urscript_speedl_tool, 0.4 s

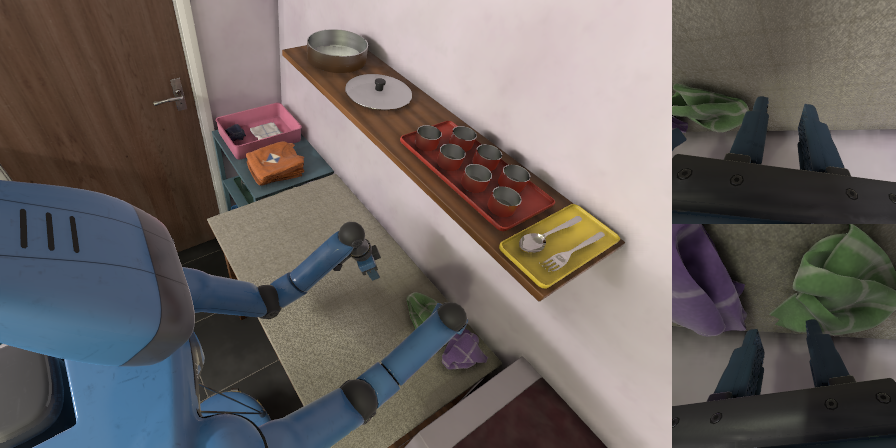R 427 1074 576, 28 86 42, -83 0 56, 42. L 197 1033 720, 41 91 9, -22 0 98, 31. Base. Camera 1147, 5 75 66, 100 -7 0

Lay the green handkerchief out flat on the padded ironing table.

speedl(in_tool([-0.049, -0.019, 0.061, -0.02, -0.09, -0.02]), a=5) # right
rq_move(140) # right
speedl(in_tool([0.000, 0.000, 0.000, 0.00, 0.00, 0.00]), a=5) # left
rq_move(170) # left
set_base([0.000, 0.000, 0.000])
